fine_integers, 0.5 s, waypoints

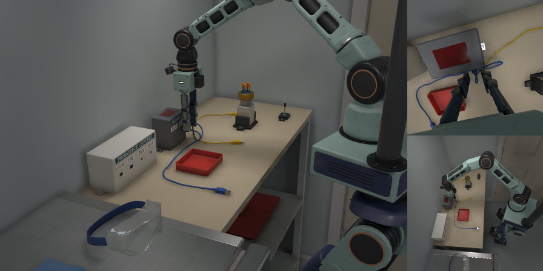R 596 105 79, 0 -1 -100, 33 -94 1, 33. Base. Camera -446 1107 652, 64 -66 -40, -72 -69 -2
59632,10531,7851,30868,5258,-104,3319,0,0,0

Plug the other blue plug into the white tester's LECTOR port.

53949,12576,10733,28627,11950,3569,3714,36,12,2
